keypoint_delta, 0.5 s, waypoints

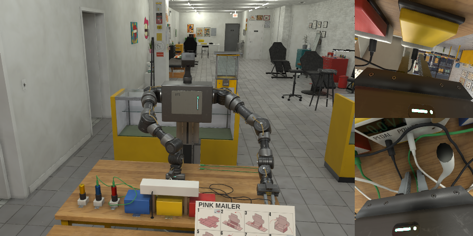R -12 928 1495, -3 94 -34, -100 0 9, 17. L 481 881 1315, -9 42 -90, 100 0 -10, 23. Base. Camera 943, 0 30 96, 100 0 0

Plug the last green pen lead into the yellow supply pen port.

R501500504483500501517500498 L500500500 B500500500
